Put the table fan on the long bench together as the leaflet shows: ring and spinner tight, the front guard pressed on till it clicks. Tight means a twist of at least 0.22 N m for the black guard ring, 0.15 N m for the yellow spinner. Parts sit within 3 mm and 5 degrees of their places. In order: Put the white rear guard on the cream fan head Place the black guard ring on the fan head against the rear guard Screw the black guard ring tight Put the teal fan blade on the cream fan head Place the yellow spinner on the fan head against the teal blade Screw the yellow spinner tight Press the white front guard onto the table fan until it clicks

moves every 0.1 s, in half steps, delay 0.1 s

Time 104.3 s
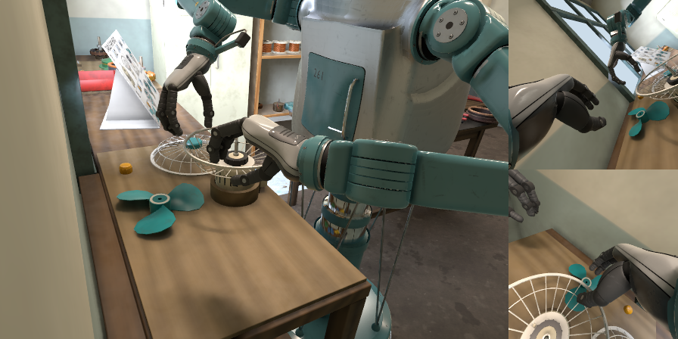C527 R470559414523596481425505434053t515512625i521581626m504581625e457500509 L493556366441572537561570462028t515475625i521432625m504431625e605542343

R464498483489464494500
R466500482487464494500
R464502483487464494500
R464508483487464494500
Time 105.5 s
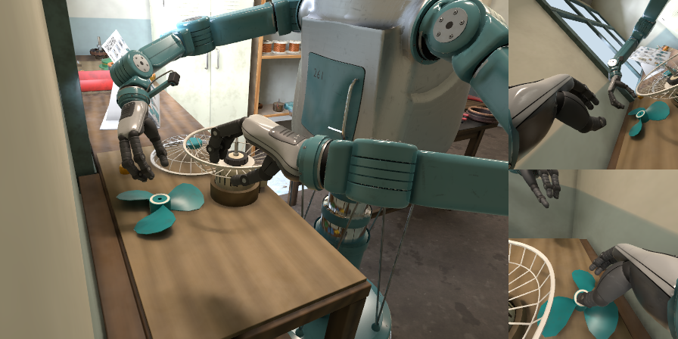C527 R453582406544588483477493403053t515512625i521581626m504581625e459528504 L493556366441572537561569462028t515475625i521432625m504431625e605542343

R500542500e509522494
R500526500e505514495
R500514500e504508497
R500506500500500500500e502502500
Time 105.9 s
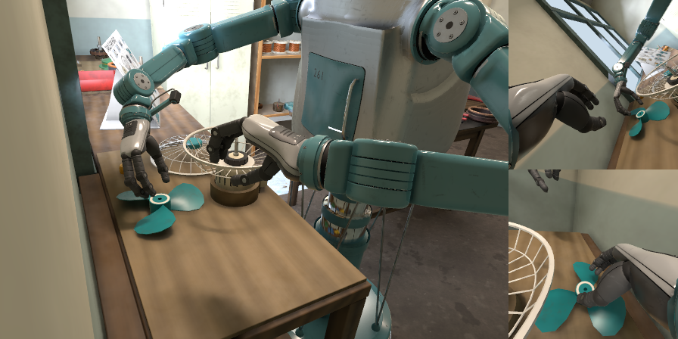C527 R454590406544588483477493403053t515512625i521581626m504581625e461533503 L493556366441572537561570462028t515475625i521432625m504431625e605542343

hold
hold
hold
R498508500
R498518500
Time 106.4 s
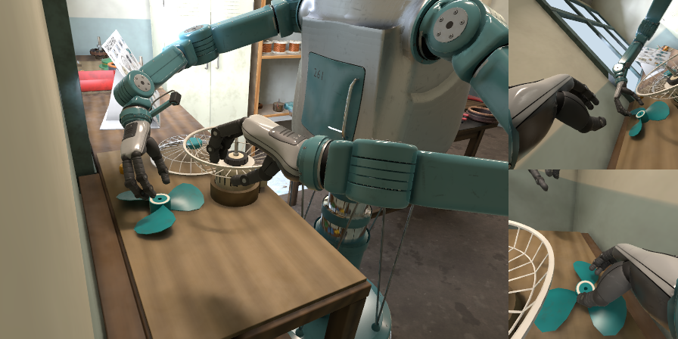C527 R454590406544588483477493403053t515512625i521581626m504581625e462534502 L493556366441572537561570462028t515475625i521432625m504431625e605542343

R500528500
R502532500
R502528500
R500524500
